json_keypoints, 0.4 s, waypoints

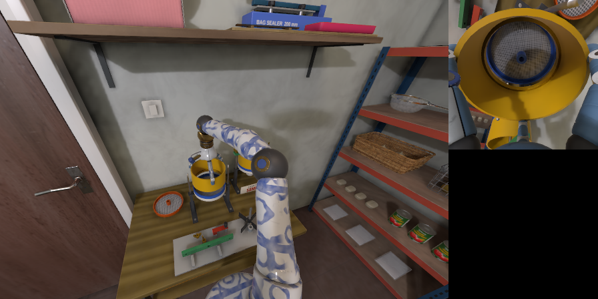R 608 12 1127, 4 0 -100, 100 -2 4, 142, tips 0 -92 139, 81 46 139, -81 46 139. Base. Camera 25 123 1622, 80 -27 -53, -32 -95 0
{"arm": {"points": [603.6, 11.4, 1246.9, 527.1, 13.3, 1124.0, 689.0, 9.7, 1129.9], "thumb": [0.0, -92.5, 139.0], "index": [80.7, 46.1, 138.8], "middle": [-80.8, 46.0, 138.8]}, "base": [0.0, 0.0, 0.000]}

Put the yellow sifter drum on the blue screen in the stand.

{"arm": {"points": [602.9, 11.6, 1239.7, 526.5, 13.7, 1116.7, 688.4, 10.2, 1122.9], "thumb": [-2.0, -74.5, 146.0], "index": [60.7, 36.1, 146.8], "middle": [-55.7, 28.2, 148.8]}, "base": [-0.1, -0.1, 0.000]}
